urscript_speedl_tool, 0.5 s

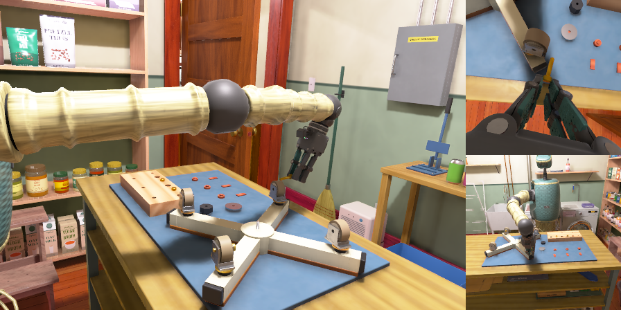R 225 323 1051, -34 93 -14, -39 0 92, 14. Base. Camera 449, 1 25 97, 100 -5 0

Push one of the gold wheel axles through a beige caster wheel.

speedl(in_tool([-0.026, -0.045, 0.013, -0.01, 0.17, 0.03]), a=5)
rq_move(255)
set_base([0.000, 0.000, 0.000])
